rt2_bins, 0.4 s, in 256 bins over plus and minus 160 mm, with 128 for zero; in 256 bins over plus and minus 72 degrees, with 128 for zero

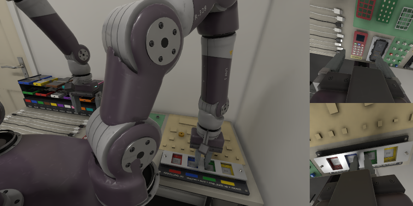R 266 -366 35, 0 0 -100, -2 -100 0, 19. L 332 92 144, 0 0 -100, 0 -100 0, 94. Base. Camera -128 -286 438, 88 19 -44, 22 -98 1

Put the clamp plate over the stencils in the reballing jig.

0 128 128 125 128 128 128 224 128 128 128 128 128 128 0 128 128 128
